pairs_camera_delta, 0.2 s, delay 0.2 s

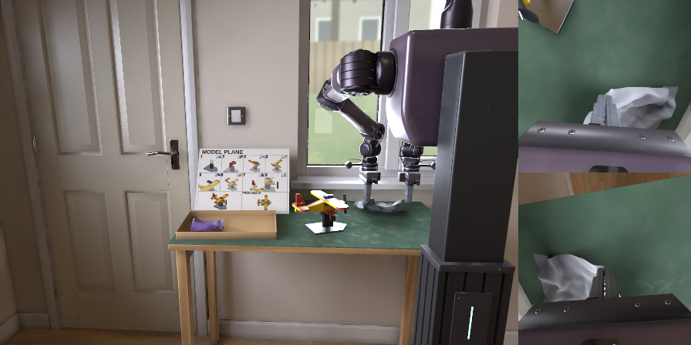R 614 111 1475, 1 98 22, -14 22 -97, 2. L 451 107 1499, 1 98 22, 1 -22 98, 2. Base. Camera 514, -1 -98 -21

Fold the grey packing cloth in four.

R: position x=+16 y=-86 z=-56 rotation rx=-0.6 ry=-3.2 rz=-0.7 grip=+2 | L: position x=-23 y=-84 z=-58 rotation rx=-0.5 ry=+3.6 rz=+0.6 grip=+2 | base forward=+0 left=+0 turn_left=+0.0
